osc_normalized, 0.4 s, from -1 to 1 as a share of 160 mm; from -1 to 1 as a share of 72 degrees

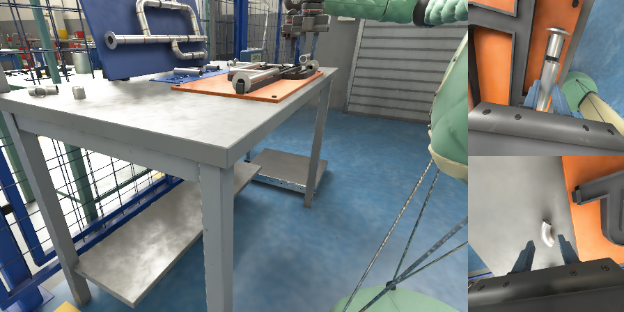R 726 -531 861, 0 0 -100, -10 99 0, 46. L 559 -322 878, 0 0 -100, -98 -18 0, 24. Camera 182 568 943, 55 -72 -43, -79 -61 1

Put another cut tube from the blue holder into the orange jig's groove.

[-0.003, -0.001, 0.002, 0.000, 0.000, 0.000, 0.16, -0.010, -0.009, -0.135, 0.000, 0.000, 0.000, 1.00]
